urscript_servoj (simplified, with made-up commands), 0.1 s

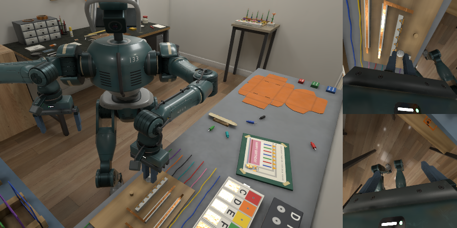R joints 106 55 -88 122 -74 98 -112, 363 -204 132, 0 0 -100, 0 -100 0, 110. L joints 98 19 -97 68 99 -88 7, 562 95 68, 1 -1 -100, -67 -74 0, 19. Torso joints 263. Base. Camera 1031 80 635, -81 13 -57, 14 99 3
right: servoj([1.8555, 0.9622, -1.5370, 2.1306, -1.2886, 1.7082, -1.9506])
right: rq_move(0)
left: servoj([1.7115, 0.3267, -1.6875, 1.1872, 1.7202, -1.5436, 0.1179])
left: rq_move(211)
set_torso([0.263])
set_base([0.000, 0.000, 0.0000])

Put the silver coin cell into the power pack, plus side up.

right: servoj([1.8582, 0.9620, -1.5355, 2.1297, -1.2859, 1.7107, -1.9507])
left: servoj([1.7361, 0.4721, -1.7107, 1.3052, 1.7286, -1.5455, 0.1136])
left: rq_move(219)
set_torso([0.262])
